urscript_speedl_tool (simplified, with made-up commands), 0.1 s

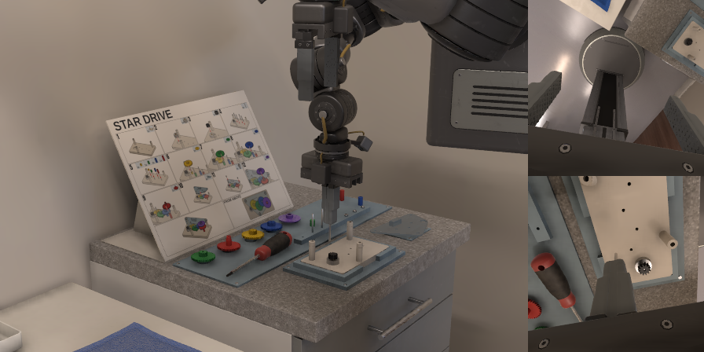R 125 503 1410, -1 100 0, 78 0 -62, 0. L 80 199 1130, 0 100 0, 37 0 93, 110. Camera 593, 0 29 96, 100 0 0

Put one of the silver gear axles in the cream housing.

right: speedl(in_tool([-0.018, 0.047, 0.059, 0.00, 0.00, 0.00]), a=5)
right: rq_move(254)
left: speedl(in_tool([0.000, 0.000, 0.000, 0.00, 0.00, 0.00]), a=5)
left: rq_move(0)
